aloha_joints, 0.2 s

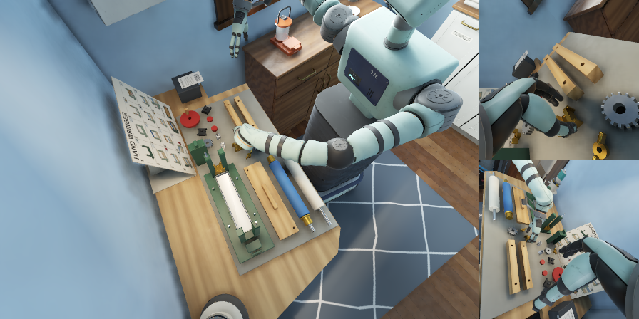R joints 80 103 -48 113 138 -78 17, 450 -309 316, 0 0 -100, 77 64 0, 81, tips 13 -10 103, 18 89 104, 3 90 105. L joints 92 20 -82 54 135 -59 -35, 565 -83 55, 0 0 -100, 0 100 0, 43, tips 12 -11 105, 18 -67 105, 3 -67 105. Torso joints 214. Base. Camera 740 396 875, -14 -43 -89, -91 41 -6
[1.601, 0.356, -1.437, 0.949, 2.350, -1.033, -0.610, 0.53, 0.012, -0.011, 0.105, 0.018, -0.067, 0.105, 0.003, -0.067, 0.105, 1.405, 1.805, -0.837, 1.977, 2.409, -1.355, 0.300, 1.00, 0.013, -0.010, 0.103, 0.018, 0.089, 0.104, 0.003, 0.090, 0.105, 0.214, 0.000, 0.000, 0.000]

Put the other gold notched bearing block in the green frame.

[1.581, 0.341, -1.443, 0.927, 2.343, -1.016, -0.636, 0.54, 0.013, -0.011, 0.105, 0.018, -0.067, 0.105, 0.003, -0.067, 0.105, 1.407, 1.806, -0.836, 1.976, 2.411, -1.357, 0.301, 1.00, 0.013, -0.010, 0.103, 0.018, 0.089, 0.104, 0.003, 0.090, 0.105, 0.214, 0.000, 0.000, 0.000]
